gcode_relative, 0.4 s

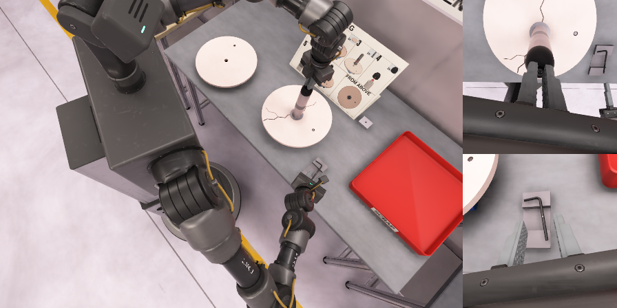R 498 -280 95, 68 33 -65, 44 -90 0, 36. L 581 4 290, 0 0 -100, 7 -100 0, 8. Base. Camera 124 -399 1086, 11 33 -94, 91 -41 -3

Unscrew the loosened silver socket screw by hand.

T2 G91 G1 X0.0 Y0.0 Z0.0 A0.0 B0.0 C0.0 S21.4
